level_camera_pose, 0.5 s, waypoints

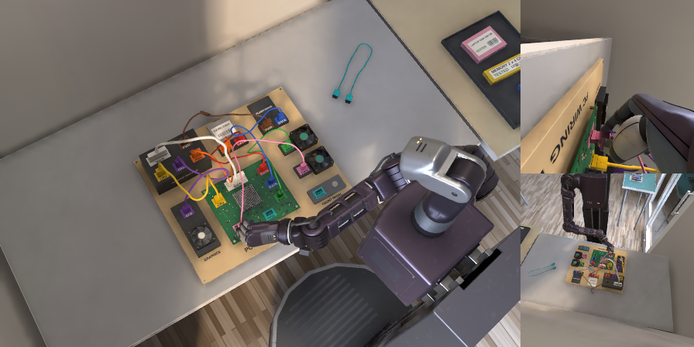R 8 1543 523, -57 56 60, -80 -21 -56, 0, tips 9 32 102, 13 51 106, 6 37 53, -9 36 47, -18 35 43. Base. Camera 1583, 3 92 40, 100 -3 0
R502886381443556560420479444000t500500500i500500500m500500500r500500500l500500500 B500500500

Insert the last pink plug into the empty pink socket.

R502888382444559558420478445000t507528485i508463479r500499501
